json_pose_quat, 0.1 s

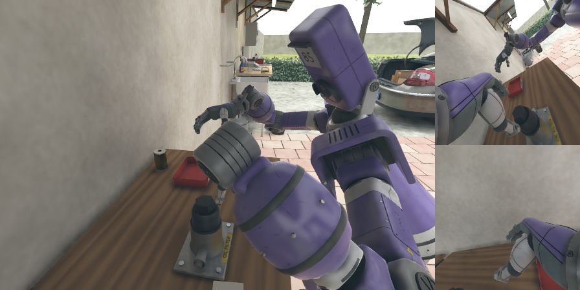R 518 68 1142, 4 83 -56, 99 2 10, 75, tips 15 2 125, 21 92 126, 4 92 125, -12 93 122. L 373 352 1134, 21 -23 -95, -43 85 -30, 70, tips 15 -5 124, 21 -89 125, 4 -90 125, -12 -90 122. Base. Camera 211 748 1428, 34 -84 -42, -93 -37 -1
{"right": {"position": [0.518, 0.068, 1.142], "rotation": [0.301, -0.603, -0.646, -0.360], "gripper": 0.075, "thumb": [0.015, 0.002, 0.125], "index": [0.021, 0.092, 0.126], "middle": [0.004, 0.092, 0.125], "ring": [-0.012, 0.093, 0.122]}, "left": {"position": [0.373, 0.352, 1.134], "rotation": [0.074, -0.234, 0.959, -0.140], "gripper": 0.070, "thumb": [0.015, -0.005, 0.124], "index": [0.021, -0.089, 0.125], "middle": [0.004, -0.090, 0.125], "ring": [-0.012, -0.090, 0.122]}, "base": [0.000, 0.000, 0.000]}

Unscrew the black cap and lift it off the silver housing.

{"right": {"position": [0.526, 0.091, 1.122], "rotation": [0.299, -0.574, -0.693, -0.318], "index": [0.021, 0.091, 0.126], "ring": [-0.012, 0.092, 0.122]}, "left": {"position": [0.395, 0.334, 1.119], "rotation": [0.064, -0.045, 0.994, -0.080], "index": [0.021, -0.090, 0.125]}}
